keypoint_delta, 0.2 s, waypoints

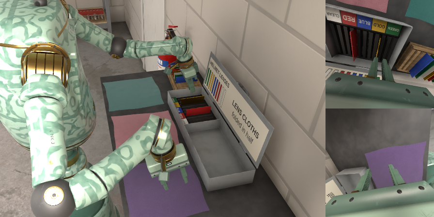R 40 738 645, 26 97 5, -94 26 -22, 50. L 128 764 1194, 25 97 5, -22 1 98, 12. Base. Camera 861, 0 59 81, 100 0 0

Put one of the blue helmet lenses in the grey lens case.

R500500500 L492499552501501500500501500 B500500500
